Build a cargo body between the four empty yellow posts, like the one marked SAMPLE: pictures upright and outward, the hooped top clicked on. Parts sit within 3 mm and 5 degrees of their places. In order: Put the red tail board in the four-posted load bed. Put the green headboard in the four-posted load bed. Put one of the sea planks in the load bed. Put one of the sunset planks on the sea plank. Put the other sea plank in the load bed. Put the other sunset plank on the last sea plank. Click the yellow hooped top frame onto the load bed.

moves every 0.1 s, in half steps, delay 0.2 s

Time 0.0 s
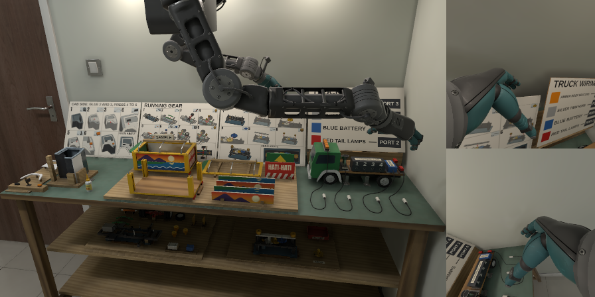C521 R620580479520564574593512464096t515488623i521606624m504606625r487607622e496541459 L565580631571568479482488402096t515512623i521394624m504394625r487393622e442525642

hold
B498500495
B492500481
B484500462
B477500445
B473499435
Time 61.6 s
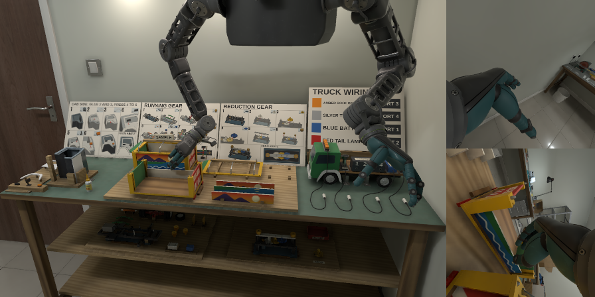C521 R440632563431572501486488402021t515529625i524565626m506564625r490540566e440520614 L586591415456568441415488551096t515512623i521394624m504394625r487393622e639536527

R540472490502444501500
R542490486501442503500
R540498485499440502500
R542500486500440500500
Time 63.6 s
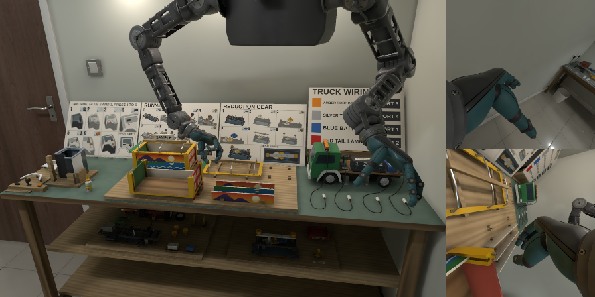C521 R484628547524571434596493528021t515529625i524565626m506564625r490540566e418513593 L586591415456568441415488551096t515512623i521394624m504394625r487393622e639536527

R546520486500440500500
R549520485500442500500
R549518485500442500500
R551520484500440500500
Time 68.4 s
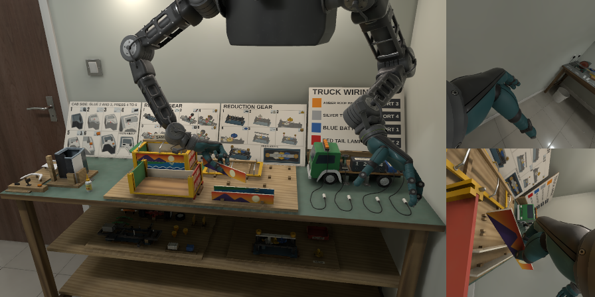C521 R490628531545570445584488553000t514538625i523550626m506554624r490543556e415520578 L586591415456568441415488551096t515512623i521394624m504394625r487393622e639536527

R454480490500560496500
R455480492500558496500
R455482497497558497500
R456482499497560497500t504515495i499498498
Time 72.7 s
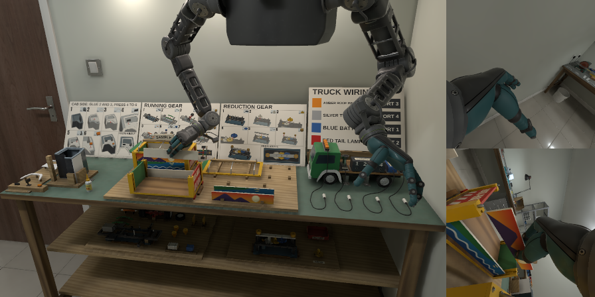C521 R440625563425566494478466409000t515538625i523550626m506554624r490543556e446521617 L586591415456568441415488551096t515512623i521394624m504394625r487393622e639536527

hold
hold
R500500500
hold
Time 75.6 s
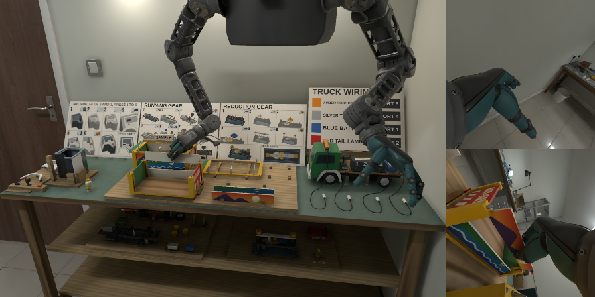C521 R441629564426568496474467409000t515538624i523551626m506554625r490543556e448524616 L586591415456568441415488551096t515512623i521394624m504394625r487393622e639536527

R502502501505502498500
R499502497515502496500
R497504492522500495500
R495504491525500494500
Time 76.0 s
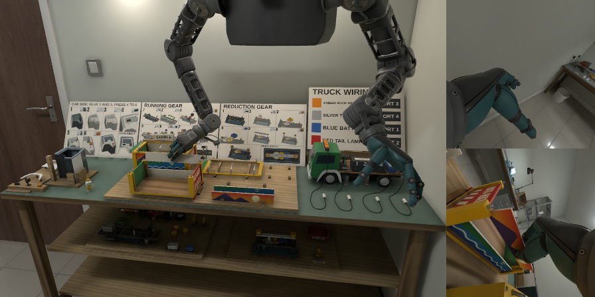C521 R441629563428569501472472408000t515538624i523551626m506554625r490543556e448523616 L586591415456568441415488551096t515512623i521394624m504394625r487393622e639536527

R497504492521498497500
hold
R499500497504500500500
hold
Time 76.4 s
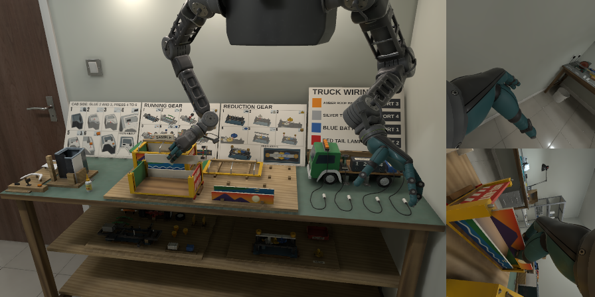C521 R440630563429570510472486405000t515538624i523551626m506554625r490543556e445522616 L586591415456568441415488551096t515512623i521394624m504394625r487393622e639536527

hold
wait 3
R499498497
hold
Rt504515495i500497498m499495498
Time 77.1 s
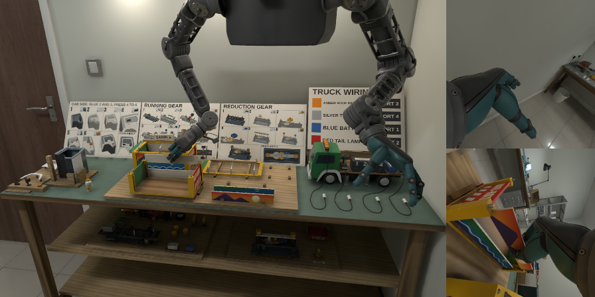C521 R440630562429570511472487405000t515538624i523551626m506554625r490543556e445522616 L586591415456568441415488551096t515512623i521394624m504394625r487393622e639536527

R498500499
hold
hold
R498504499i499499498m500496498
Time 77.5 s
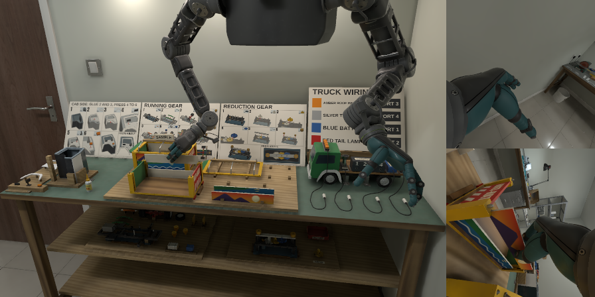C521 R440630562430570511472487405000t515538625i524550626m506554625r490543556e445522616 L586591415456568441415488551096t515512623i521394624m504394625r487393622e639536527

R498510499
R498520499501500503500
R499528497i499496498
R502532496
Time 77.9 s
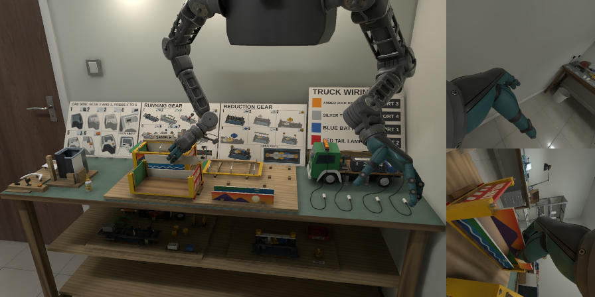C521 R440632563429570511472487405000t515539624i524552625m506555625r490543556e446523616 L586591415456568441415488551096t515512623i521394624m504394625r487393622e639536527

R502530496t503511496i499497499m500496498
R502520496t501504499i500499500m500499500
Rt500499500i500501500m500501500
R499502497t500497500i500504500m500503500
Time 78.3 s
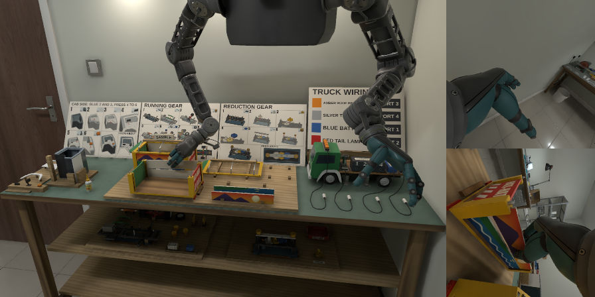C521 R440637562429569511472487405001t515538625i524552625m506555625r490543556e450527615 L586591415456568441415488551096t515512623i521394624m504394625r487393622e639536527

Rt500496500i500506500m500506500
Rt500492499i500510500m500508500r500498504
Rt500492499i500508500r500497506
Rt500496500r500498508
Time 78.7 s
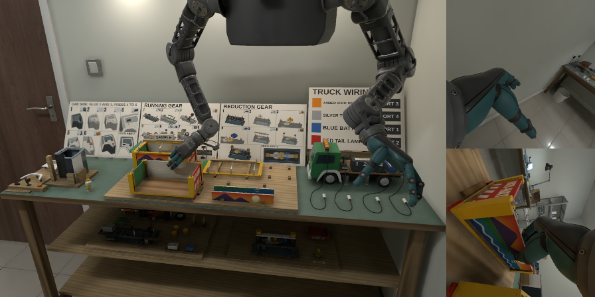C521 R440638562429569511472487405012t515533625i524558625m506561625r490542557e450528614 L586591415456568441415488551096t515512623i521394624m504394625r487393622e639536527

hold
Rt500501500i500501500r500500504
Rt500501500
hold
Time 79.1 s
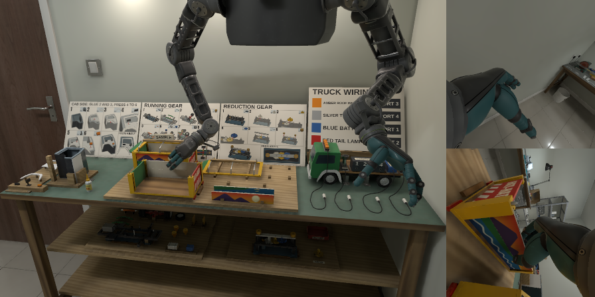C521 R440638562429569511472487405020t515529624i524564625m506564625r490540566e450528614 L586591415456568441415488551096t515512623i521394624m504394625r487393622e639536527

hold
hold
hold
R501500503
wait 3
R503474499500498500500
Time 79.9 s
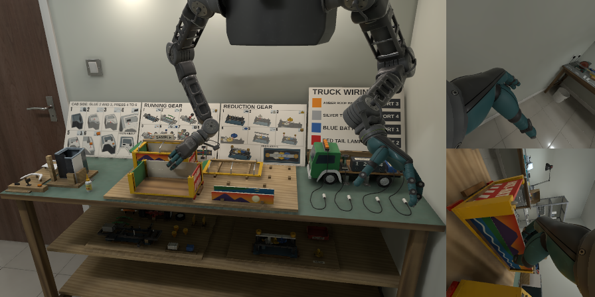C521 R440638562429569511472487405020t515529624i524564625m506564625r490540566e450527614 L586591415456568441415488551096t515512623i521394624m504394625r487393622e639536527

R506450496500492500500
R519440493500476500500
R530452487501458498500
R540470485501446498500
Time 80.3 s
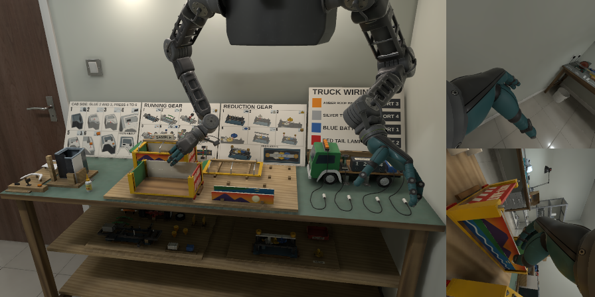C521 R442630562428569506479487403020t515529624i524564625m506564625r490540566e445522616 L586591415456568441415488551096t515512623i521394624m504394625r487393622e639536527

R540486485500444500500
R542496484500442500500
R541498484502442501500
R538498485502442501500
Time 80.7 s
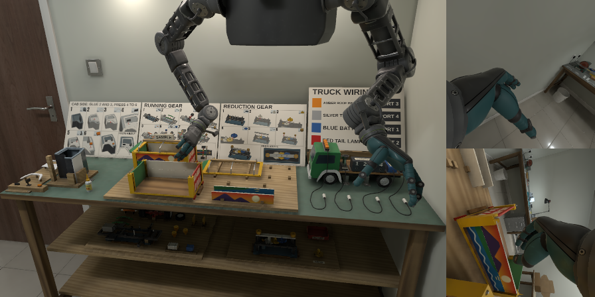C521 R450626557431570480517488402020t515529624i524564625m506564625r490540566e438516615 L586591415456568441415488551096t515512623i521394624m504394625r487393622e639536527

R539498483502442501500
R539498483501442498500
R537498482501442498500
R536500484503442499500
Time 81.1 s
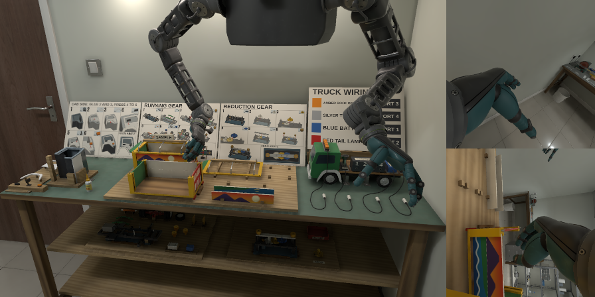C521 R459625553444570455554489417020t515529624i524564625m506564625r490540566e432513612 L586591415456568441415488551096t515512623i521394624m504394625r487393622e639536527

R539502483502442501500
R537502482500442500500
R537502482500442500500
R535504481502444501500
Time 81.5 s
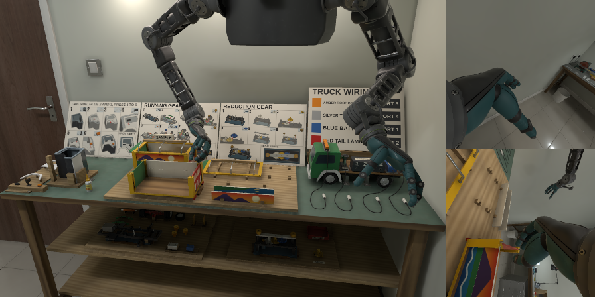C521 R467626549466570437583490445020t515529624i524564625m506564625r490540566e427511608 L586591415456568441415488551096t515512623i521394624m504394625r487393622e639536527

R536506479502444501500
R536506479500442500500
R536506479500442500500
R538510480502442501500
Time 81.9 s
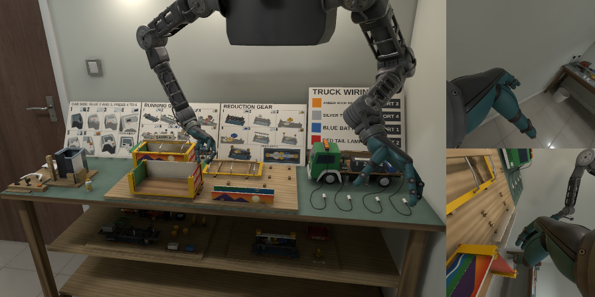C521 R476626545492570429598492481020t515529624i524564625m506564625r490540566e423511602 L586591415456568441415488551096t515512623i521394624m504394625r487393622e639536527

R539510478502442501500
R539512478500442500500e474524433
R539512478501442498500
R540514476503442499500
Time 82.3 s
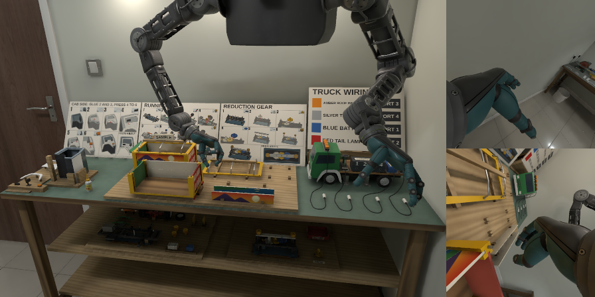C521 R484628541520570432598493521020t515529624i524564625m506564625r490540566e418515592 L586591415456568441415488551096t515512623i521394624m504394625r487393622e639536527

R541514477502442501500
R541516477500442500500
R543516478500442500500
R541518477500442500500
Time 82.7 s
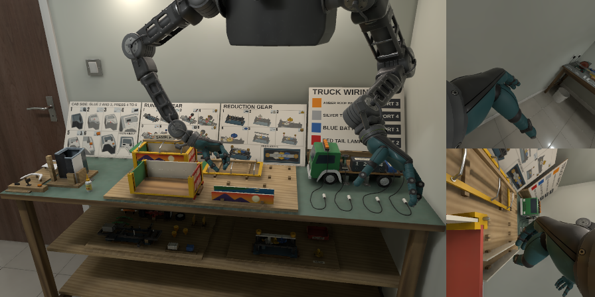C521 R493631537544570445582494557020t515529624i524564625m506564625r490540566e415521575 L586591415456568441415488551096t515512623i521394624m504394625r487393622e639537527

R542518476500442500500
R541518477501442503500
R544516476499442502500
R541518477499442502500e543528383
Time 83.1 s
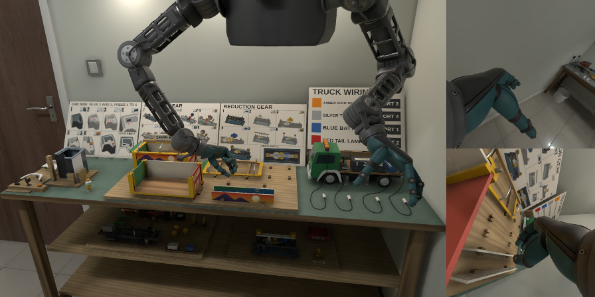C521 R501635533562571466553495585020t515529624i524564625m506564625r490540566e417528554 L586591415456568441415488551096t515512623i521394624m504394625r487393622e639537527

R541522479500446500500e553528390
R533526482500458500500e554528417
R523530489500470500500
R511522496
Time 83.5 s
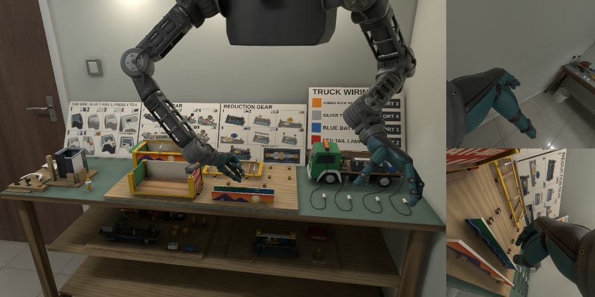C521 R509639529570571490519496598020t515529624i524564625m506564625r490540566e426533533 L586591415456567441415488551096t515512623i521394624m504394625r487393622e639536527

hold
hold
hold
hold
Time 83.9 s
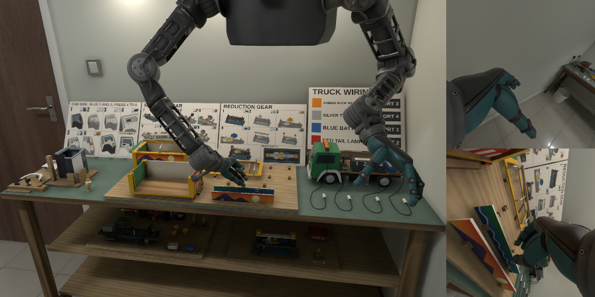C521 R510642529570571494513495599020t515529624i524564625m506564625r490540566e430535530 L586591415456568441415488551096t515512623i521394624m504394625r487393622e639536527

R500520500502500501500
R500540500
R502550501503500499500
R502546501
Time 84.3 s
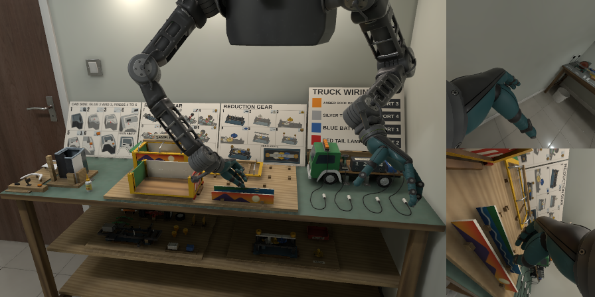C521 R510646529570571495513495599020t515529624i524564625m506564625r490540566e432538530 L586591415456568441415488551096t515512623i521394624m504394625r487393622e639536527

R500530500
hold
hold
Rt500505500i500496500m500495500
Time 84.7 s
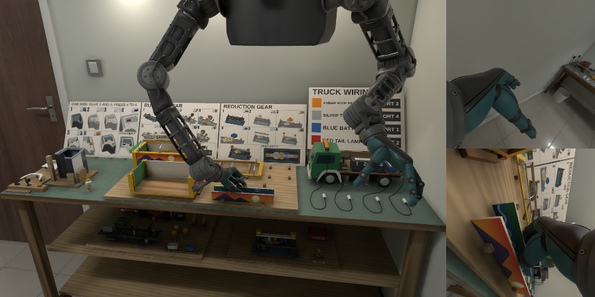C521 R511652529570571495513494599020t515529624i524564625m506564625r490540566e437542531 L586591415456568441415488551096t515512623i521394624m504394625r487393622e639536527

hold
Rt500505500i500496500m500495500
Rt500505500i500496500m500495500
Rt500504500i500496500m500495500
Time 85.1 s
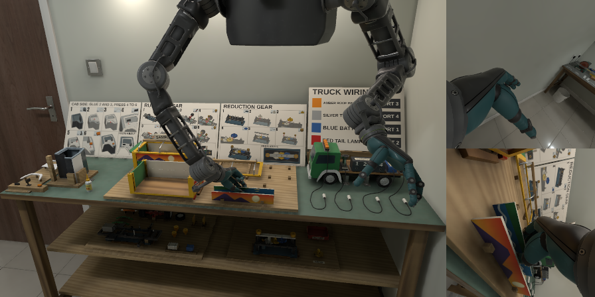C521 R511652529570571495513494599011t515534624i524560625m506559625r490540566e437542531 L586591415456568441415488551096t515512623i521394624m504394625r487393622e639536527

Rt500505500i500496500m500495500
Rt500505500i500496500m500495500
Rt500500499i500496500m500498500
Rt500499499i500496500m500500499
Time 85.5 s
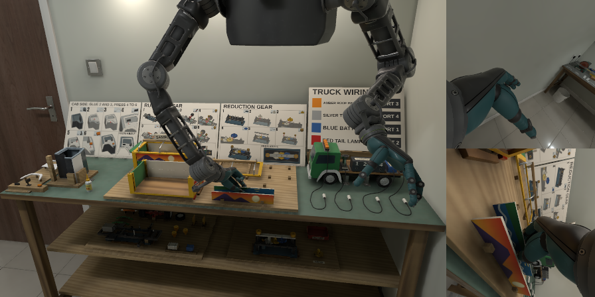C521 R511652529570571495513494599002t515538625i524555625m506554626r490540566e437542531 L586591415456568441415488551096t515512623i521394624m504394625r487393622e639536527

Rt500506499i499500500m500497499
Rt501512497i499499499m500496498r500500499
Rt501516495i499497498m500493497r500500497
Rt501515495i499495498m499492496
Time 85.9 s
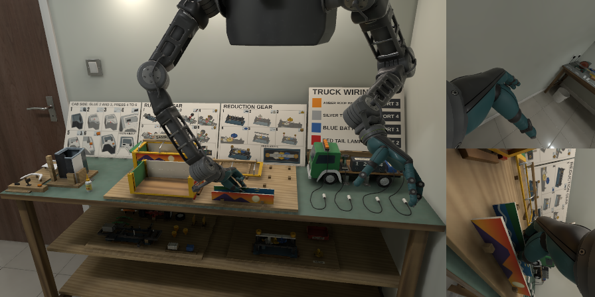C521 R511652529570571495513494599001t515538625i523554625m506554626r490540566e437542531 L586591415456568441415488551096t515512623i521394624m504394625r487393622e639536527

R499500502r500500497
Ri499495498r500500497
hold
Rr500500497
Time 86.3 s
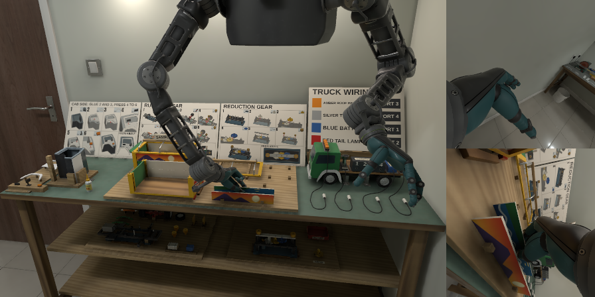C521 R511652529570571495513494599000t515539625i524554625m506554626r490540561e437542531 L586591415456568441415488551096t515512623i521394624m504394625r487393622e639536527

hold
R499486502r500501497
R499464502
R497434501
R496410500r500501499
R479400497503500499500e433442515
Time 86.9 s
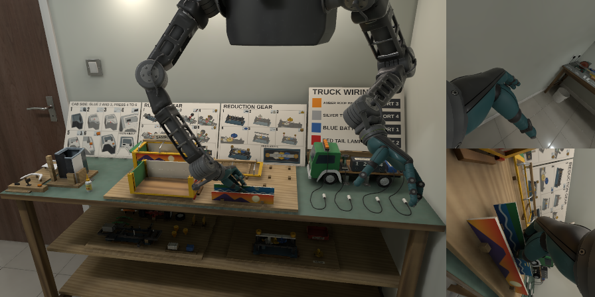C521 R511648529570571495513494599000t515539625i524554625m506553626r490541557e432538531 L586591415456568441415488551096t515512623i521394624m504394625r487393622e639536527

R455404497e433440531
R427422497505500498500m500491495r500501499
R407442496507500499500
R396460496508500497500
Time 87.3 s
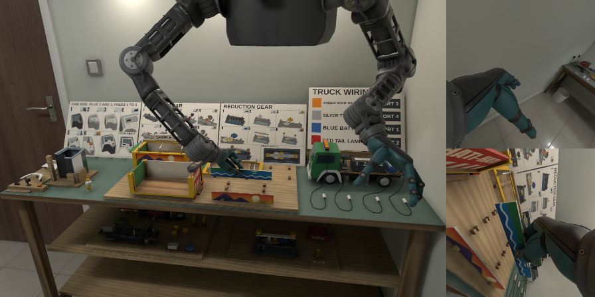C521 R505629529570571496513493599000t515539625i524554625m506553626r490542557e419525535 L586591415456568441415488551096t515512623i521394624m504394625r487393622e639536527

R393468497508500497500
R392474496508498497500
R389482497508498497500
R386492498511500496500
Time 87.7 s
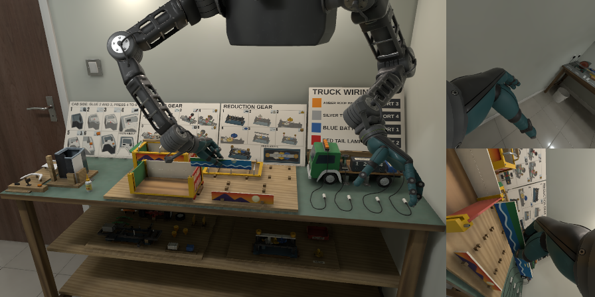C521 R484620529571570500513487598000t515539625i524554625m507553625r490543556e411516543 L586591415456568441415488551096t515512623i521394624m504394625r487393622e639536527

R385500500511500496500
R388506499508500497500
R390514500508500497500
R390520500510500498500
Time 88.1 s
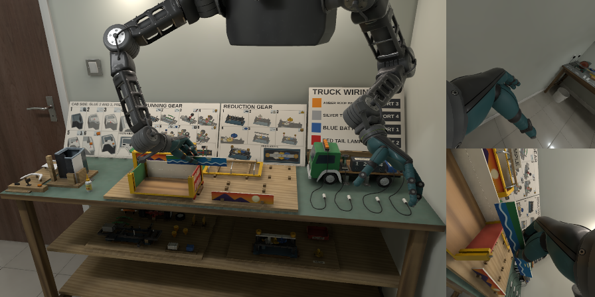C521 R461618529573568504512481597000t515539625i524554625m507553625r490543556e409513546 L586591415456568441415488551096t515512623i521394624m504394625r487393622e639536527

R393524499511500496500e520526465
R408524499508500497500
R429522500505500498500
R455514501
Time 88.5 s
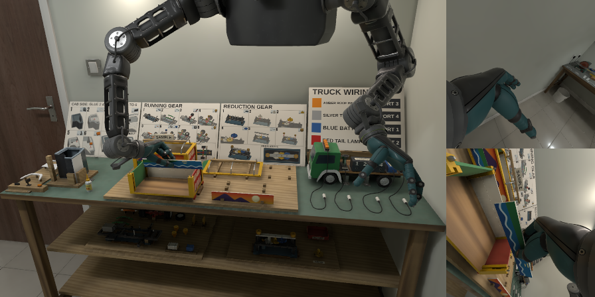C521 R439622529575566508512474596000t515539625i524554625m507553625r490543556e413518541 L586591415456568441415488551096t515512623i521394624m504394625r487393622e639536527

R479508501502498501500
hold
hold
hold
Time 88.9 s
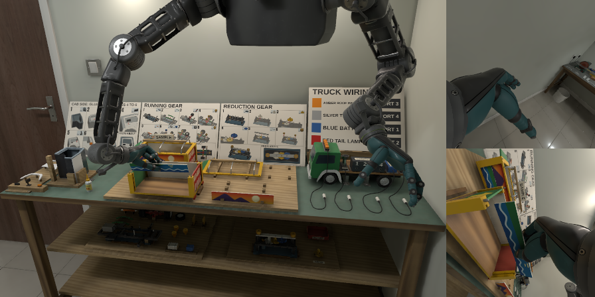C521 R431624529575565510511472595000t515539625i524554625m507553625r490543556e415521538 L586591415456568441415488551096t515512623i521394624m504394625r487393622e639536527

hold
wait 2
R501500498497500501500
R501502498493498501500
R500502500491498500500
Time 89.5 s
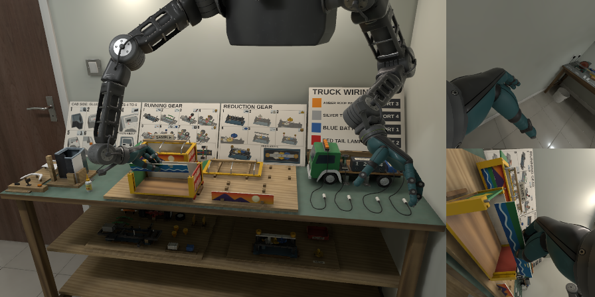C521 R431624529575565510511472595000t515539625i524554625m507553625r490543556e415521538 L586591415456568441415488551096t515512623i521394624m504394625r487393622e639536527

R502504501491498500500
R500504500493498501500
R500502500493498501500
R500500500495498502500
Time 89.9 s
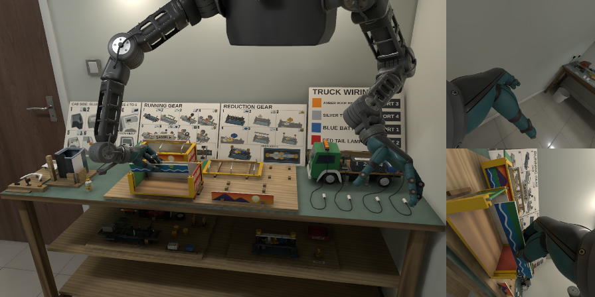C521 R431625529575566507510478597000t515539625i524554625m507553625r490543556e414520540 L586591415456568441415488551096t515512623i521394624m504394625r487393622e639536527

R500500500
R500506500
R500510500
hold
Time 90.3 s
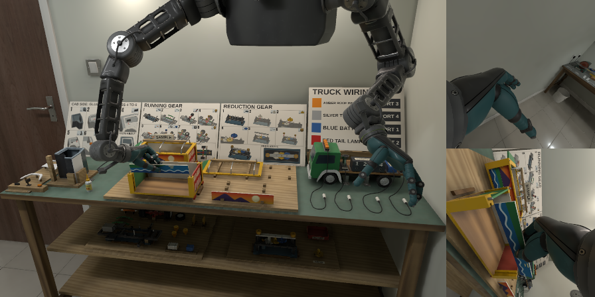C521 R431625529574567506509481598000t515539625i524554625m507553625r490543556e413519541 L586591415456568441415488551096t515512623i521394624m504394625r487393622e639536527

R500506500
R499504497501498498500
R499502497501496498500
R499502497498496499500
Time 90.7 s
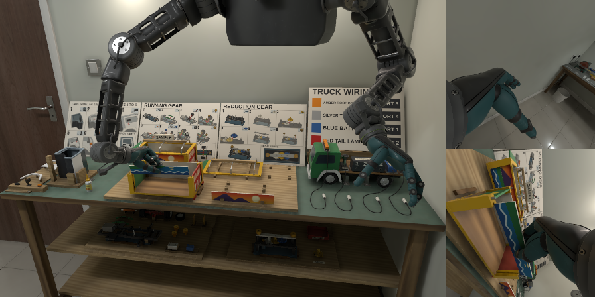C521 R431627529574567506509481598000t515539625i524554625m507553625r490543556e415521540 L586591415456568441415488551096t515512623i521394624m504394625r487393622e639536527

R498502499497496501500
R497502501497498503500
R497502503498502504500
R496502505
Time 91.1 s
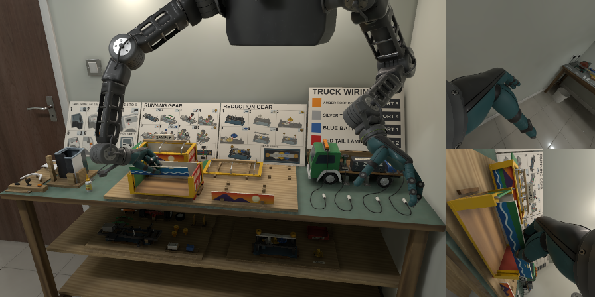C521 R431627528574567508506482598000t516539625i524554625m507553625r490543556e415521539 L586591415456568441415488551096t515512623i521394624m504394625r487393622e639536527

R498502504501502503500
R497502501
R496502498501502503500
R496502498498502504500
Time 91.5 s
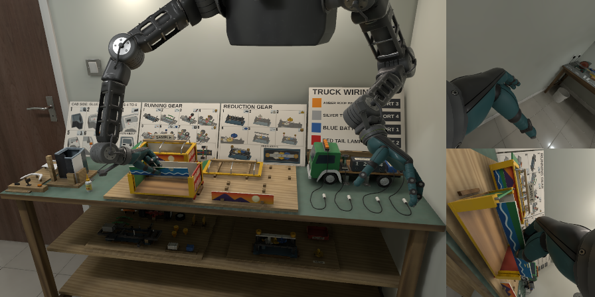C521 R431628529573568506508482598000t515539625i524554625m507553625r490543556e414520540 L586591415456568441415488551096t515512623i521394624m504394625r487393622e639536527

R497500497497502503500
R496500498495502502500
R496500498493502501500
R499502502485500504500t500513496r500501500
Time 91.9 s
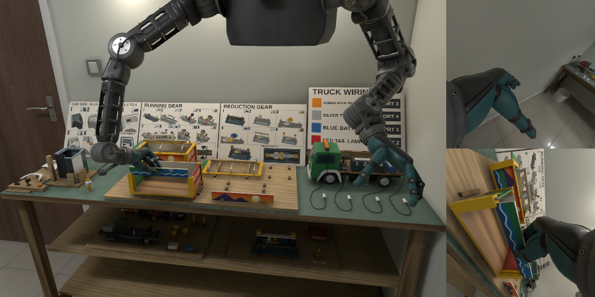C521 R431628529572570505510483598000t515539625i524555625m507553625r490543556e414520541 L586591415456568441415488551096t515512623i521394624m504394625r487393622e639536527

R501504507477500507500
R503504508475500506500
R504502506479500503500
R503500503487500500500
